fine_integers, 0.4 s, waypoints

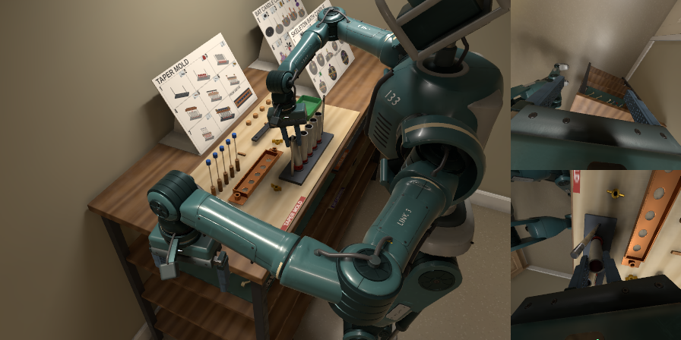R 366 -158 985, -19 -1 -98, 98 9 -19, 26. L 451 449 1108, 0 0 -100, 100 -8 0, 110. Base. Camera 202 853 1742, 21 -73 -65, -97 -23 -5
36593,-15751,98522,-20249,-22182,2087,2583,45118,44898,110789,-23036,-21347,7,11000,0,0,0

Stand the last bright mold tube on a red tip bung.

35486,-15887,98322,-20912,-22895,700,1481,45102,44895,110799,-23037,-21347,4,11000,-1,-23,-1
